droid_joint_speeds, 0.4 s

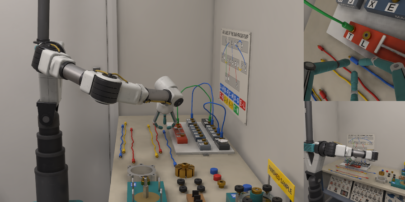R joints 77 51 -89 92 -69 52 -56, 565 -47 47, 6 63 -77, -9 -77 -63, 21, tips 0 -17 199, 15 8 200, -15 9 199. Torso joints 309. Base. Camera 350 -1933 583, 8 97 -21, 100 -8 0

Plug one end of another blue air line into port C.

[0.03, -0.10, -0.11, 0.05, -0.25, -0.12, 0.38, 0.88, 0.000, 0.000, 0.000, 0.000, 0.000, 0.000, 0.000, 0.000, 0.000, 0.000, 0.000, 0.000, 0.000]
